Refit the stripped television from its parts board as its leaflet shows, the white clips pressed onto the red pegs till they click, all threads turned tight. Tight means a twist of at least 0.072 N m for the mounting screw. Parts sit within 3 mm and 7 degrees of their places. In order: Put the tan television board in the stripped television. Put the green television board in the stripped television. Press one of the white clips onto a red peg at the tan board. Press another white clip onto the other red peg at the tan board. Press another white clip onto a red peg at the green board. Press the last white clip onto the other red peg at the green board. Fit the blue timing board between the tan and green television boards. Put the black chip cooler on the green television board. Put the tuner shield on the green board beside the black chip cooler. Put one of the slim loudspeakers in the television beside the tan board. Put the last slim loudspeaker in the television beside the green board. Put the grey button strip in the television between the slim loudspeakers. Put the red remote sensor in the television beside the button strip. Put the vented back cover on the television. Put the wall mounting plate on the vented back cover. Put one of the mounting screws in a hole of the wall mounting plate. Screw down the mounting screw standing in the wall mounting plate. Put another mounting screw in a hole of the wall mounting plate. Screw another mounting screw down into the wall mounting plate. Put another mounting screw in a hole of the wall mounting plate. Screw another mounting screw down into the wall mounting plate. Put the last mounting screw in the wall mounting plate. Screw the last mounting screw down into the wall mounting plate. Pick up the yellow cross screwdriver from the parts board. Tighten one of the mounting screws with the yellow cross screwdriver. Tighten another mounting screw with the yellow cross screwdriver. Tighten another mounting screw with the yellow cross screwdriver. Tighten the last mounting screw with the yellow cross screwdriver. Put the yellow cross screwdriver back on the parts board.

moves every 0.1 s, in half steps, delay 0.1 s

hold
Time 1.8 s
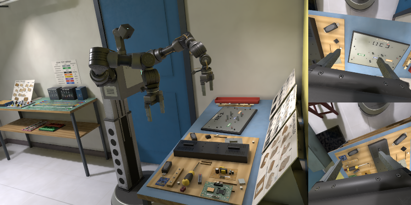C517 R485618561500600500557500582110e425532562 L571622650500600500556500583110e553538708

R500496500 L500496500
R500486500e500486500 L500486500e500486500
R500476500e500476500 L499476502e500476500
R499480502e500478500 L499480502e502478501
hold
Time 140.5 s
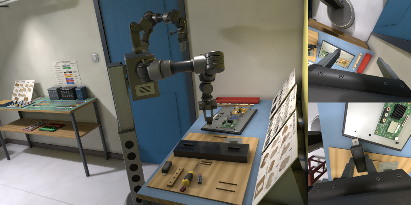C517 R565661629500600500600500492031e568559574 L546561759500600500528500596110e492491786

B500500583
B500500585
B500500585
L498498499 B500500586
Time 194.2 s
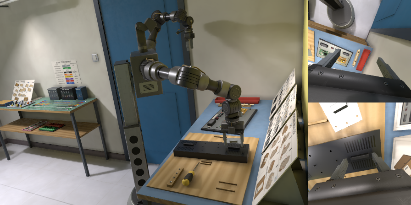C517 R580669549500600500591500458070e530567538 L563561765500600500537500593110e509491798

R500516500
hold
hold
R500500500500500500478
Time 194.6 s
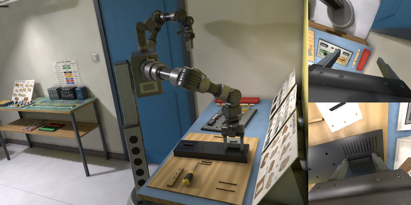C517 R580673548500600500591500458070e530569539 L564561765500600500537500593110e509491798

R500500500
hold
hold
hold
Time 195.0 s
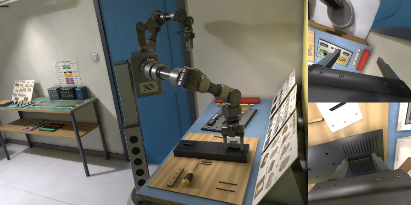C517 R580673548500600500591500458070e530569539 L564561765500600500537500593110e509491798

hold
hold
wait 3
R500482500
R500460500
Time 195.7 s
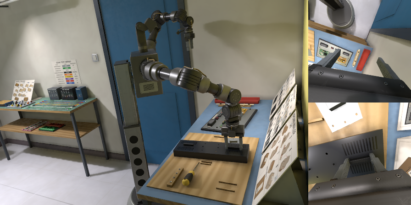C517 R580673548500600500591500458060e530569539 L563561765500600500537500593110e509491798

R500426504
R501400513501506503500
R508406549501526503500
R516432585501546503500
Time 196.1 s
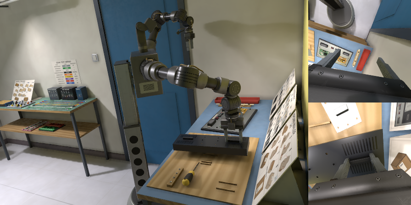C517 R580660549501600500591499457060e527564537 L564561764500600500537500593110e509491798

R522466612499558502500
R526488624501562503500e567488541
R524500628501564503500e576490552
R525498630503564503500e579494560
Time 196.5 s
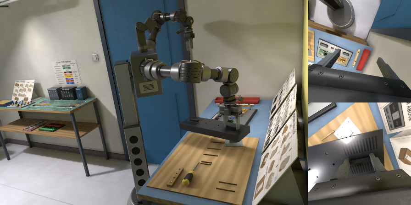C517 R585651569501600499567499425060e535561542 L563561765500600500537500593110e509491798

R522500629503564503500e580488568
R522498629504564502500e579488579
R522498627502564501500
R523498629502564501500e573496590
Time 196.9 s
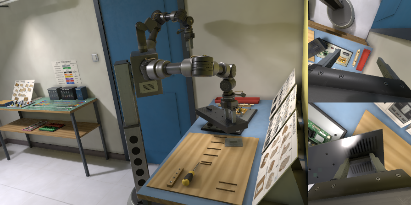C517 R590651595501600499524499403060e551559555 L564561765500600500537500593110e509491798

R524498628504564502500e566486595
R525498626504564502500
R522502622502564501500
R522506618503558499500e546512598
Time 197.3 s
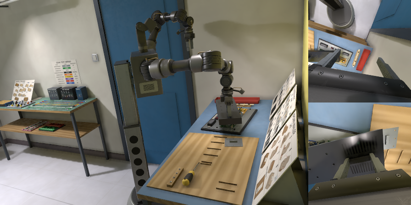C517 R595652621500600499476499403060e566558575 L564561765500600500537500593110e509492798

R515534589503544499500e533522577
R511556557504528500500
R503566523
R502556505503504499500
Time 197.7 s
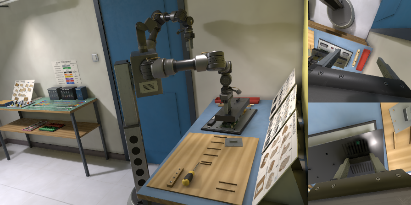C517 R599658641499600499445499417060e574563593 L564561765500600500537500593110e509491798

R499536497
R501516498
R500502500
hold
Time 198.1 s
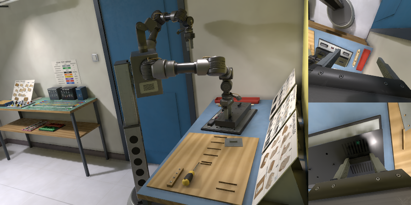C517 R599667641499600499443499418060e574569595 L564561764500600500537500593110e509491798

hold
R500498500503500497500
hold
hold
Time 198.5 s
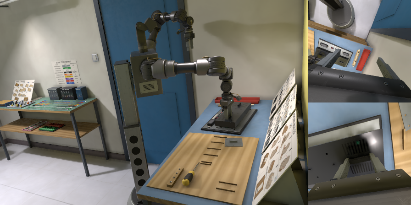C517 R599667641500600499443499418060e574569594 L564561765500600500537500593110e509491798

hold
hold
R500498500
hold
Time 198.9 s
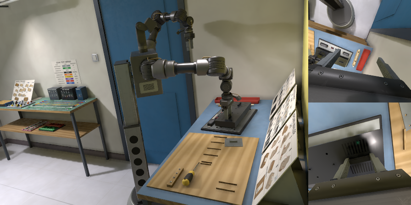C517 R599667641500600500443500418060e574569594 L564561765500600500537500593110e509491798

R501498498
hold
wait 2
R502500501
R503506499
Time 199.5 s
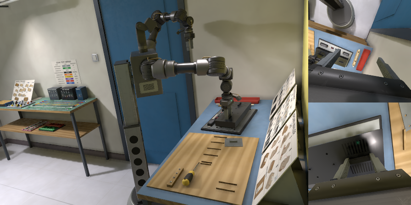C517 R599667641500600500443500418060e574569594 L564561765500600500537500593110e509491798

R501508498
R500510500
R499508502
R499508502
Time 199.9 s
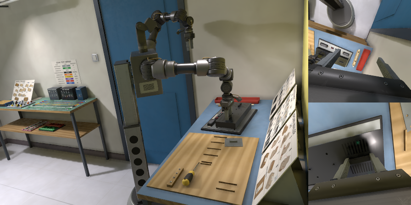C517 R600668641500600500443500418060e574570594 L564561765500600500537500593110e509491798

R500508500
R501512498
R501508498
hold
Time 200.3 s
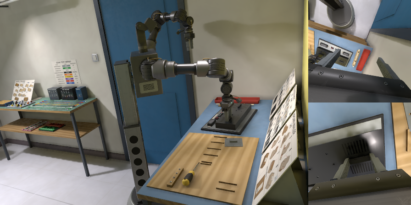C517 R600671641500600500443500418060e574572594 L564561765500600500537500593110e509491798

R500498500
hold
hold
hold
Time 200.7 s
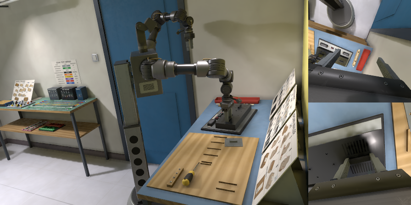C517 R599671641500600500443500418060e574572594 L564561765500600500537500593110e509491798

hold
hold
R502500501500500500510
R503500499500500500508
hold
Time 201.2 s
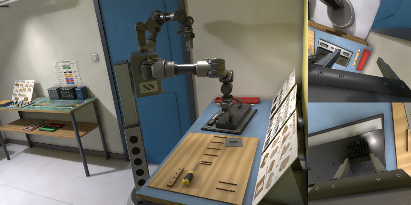C517 R600671641500600500443500418060e574572595 L563561765500600500537500593110e509491798

hold
hold
hold
hold
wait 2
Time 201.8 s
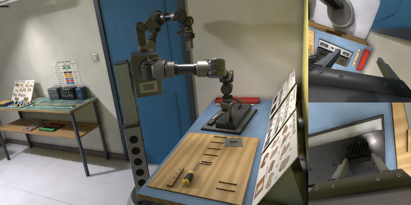C517 R600671641500600500443500418068e574572594 L563561765500600500537500593110e509491798

R500478500
R498456495500500500494
R493444460500494500500
R486448420500486500487
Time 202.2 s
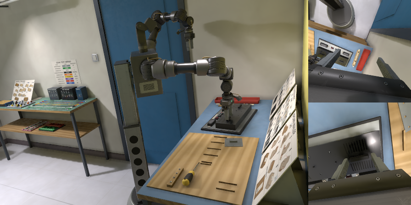C517 R600667641500600500443500418068e574569593 L564561765500600500537500593110e509491798

R479466385500480500500
R477488369500478500492
R478500362500476500500e441488399
R478502362499476502492e437488404
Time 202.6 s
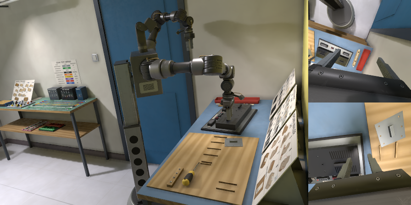C517 R595659616501600500456500410047e566563575 L563561765500600500537500593110e509491798

R478502367499476502500e433494411
R479510376500478500500e435500423
R482540403500484500500e455516448
R489564439500490500500e480532476
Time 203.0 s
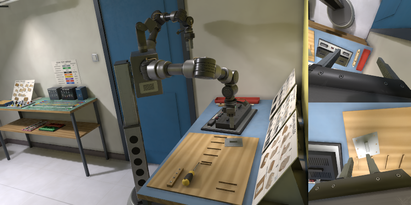C517 R591661590500600500471500404039e552562556 L563561765500600500537500593110e509491798

R495570470e499536497
R501556492498498499497
R501532503
R499514502
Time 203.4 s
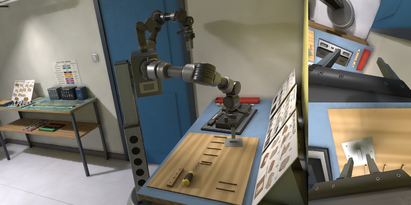C517 R590674584500600500474500403038e550568554 L564561765500600500537500593110e509491798

hold
hold
hold
hold
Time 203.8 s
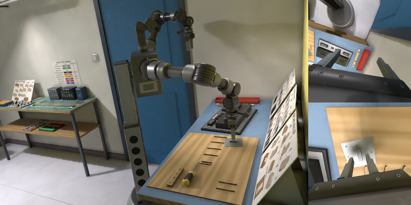C517 R590675584500600500474500403036e551570554 L563561765500600500537500593110e509491798

hold
hold
hold
hold
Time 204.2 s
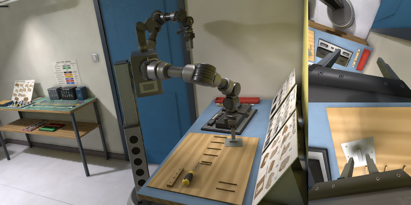C517 R590675584500600500474500403036e551569554 L563561765500600500537500593110e509491798

R500516500502502501488
R500532500502502501486
R500538500
R500530500
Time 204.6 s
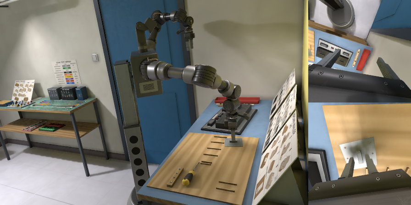C517 R590679584500600500473500404026e551572555 L563561765500600500537500593110e509491798

R500516500
hold
R500500500
R500500500500500500478
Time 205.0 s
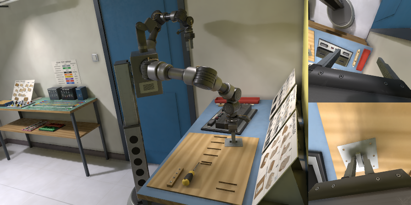C517 R590682584500600500473500404022e552574556 L563561765500600500537500593110e509491798

hold
hold
hold
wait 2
R500484500
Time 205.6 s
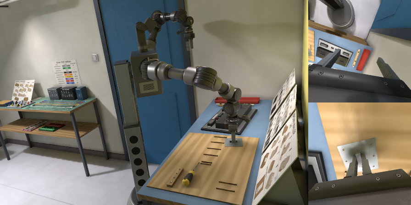C517 R590682584500600500473500404013e552574556 L563561765500600500537500593110e509491798

R499462502
R502422505500502500500
R506394518500504500500
R519404553500512500500e518446519
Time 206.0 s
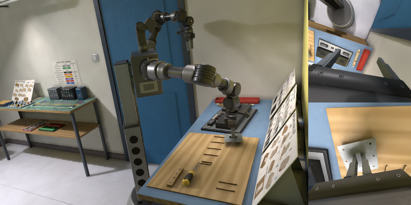C517 R590672585500600501473501404013e550570554 L564561764500600500537500593110e509491798

R534438595499520502500
R545470624499526502500
R550490632498528499500
R549500630498528499500
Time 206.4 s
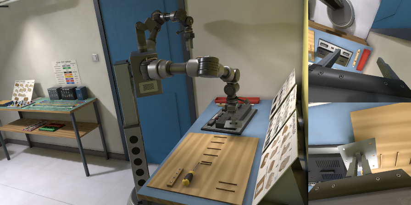C517 R597660604500600500459500409013e558563563 L563561765500600500537500593110e509491798

R545498625500526500500
R532498598502522501500e541502589
R524498571501516498500e527502564
R513498536e512500533
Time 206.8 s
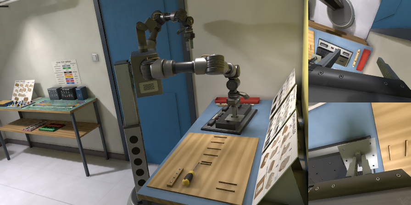C517 R606661627499600500443500418013e571565584 L564561765500600500537500593110e509491798

hold
R500498500
hold
R500498500 B500500501
